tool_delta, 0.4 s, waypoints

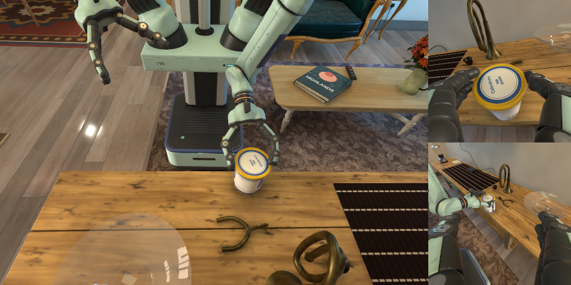R -200 297 510, 64 52 -57, -71 10 -70, 152, tips 0 -92 177, 15 90 178, -15 90 178. L 124 518 340, 10 40 -91, -99 10 -6, 96, tips 0 62 176, 15 -50 178, -15 -65 177. Camera 653, 2 79 62, 100 -2 0

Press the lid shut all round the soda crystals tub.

R500500501 L498500501500499500503t500502500i500498500m500499501
